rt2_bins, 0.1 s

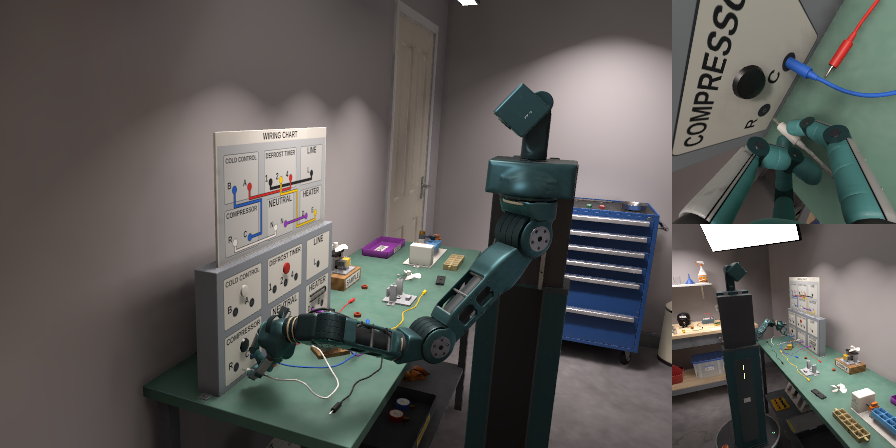R 446 -538 904, -1 -61 -79, 1 79 -61, 20, tips 0 29 107, 11 6 150, -12 7 150. Base. Camera 1392 102 1504, -89 -41 -21, -42 91 3

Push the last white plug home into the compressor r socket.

0 127 125 130 127 128 128 246 128 128 128 128 128 128 128 128 128 128 128 128
